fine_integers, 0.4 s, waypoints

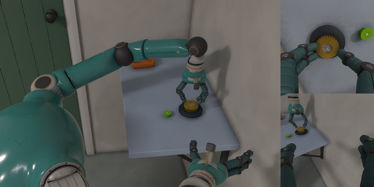R 497 -327 190, 75 61 -25, 65 -75 12, 126, tips 0 -75 146, 12 74 147, -12 74 147. L 635 45 60, 3 2 -100, -90 43 -2, 39, tips 0 29 145, 12 -27 147, -12 -27 147. Base. Camera 86 -786 809, 30 75 -59, 93 -37 0
49738,-32746,19012,-20715,-8841,-16784,12610,0,-7488,14559,1151,7362,14675,-1152,7362,14675,63510,4468,6003,-16614,26295,29,3861,0,2856,14528,1152,-2715,14660,-1151,-2715,14660,0,0,0

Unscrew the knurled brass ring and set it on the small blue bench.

49731,-32770,19009,-20709,-8838,-16786,12610,0,-7487,14560,1151,7360,14675,-1152,7360,14675,63580,4425,5629,-16601,26300,56,3915,0,2887,14535,1152,-2751,14668,-1151,-2751,14668,-15,26,-1
